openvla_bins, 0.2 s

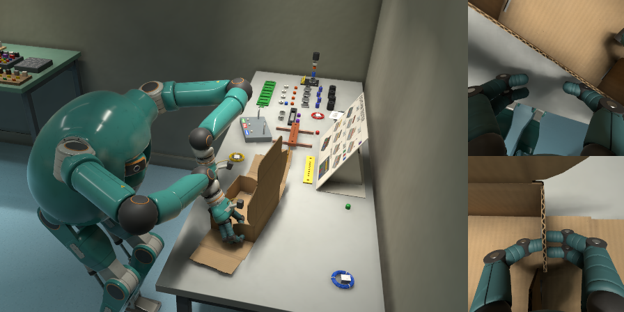R 24 258 1349, 51 82 25, -36 47 -81, 0, tips 0 -9 128, 12 6 130, -12 7 125. L -64 141 1461, 17 82 54, 9 53 -84, 49, tips 0 34 133, 12 -32 131, -12 -33 131. Base. Camera 943, 3 -85 -53

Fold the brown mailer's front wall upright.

128 128 127 125 127 134 1 128 128 128 128 128 128 128 128 128 128 128 128 128 128 128 102 128 129 128 128 128 128 128 128 128 128 128 128
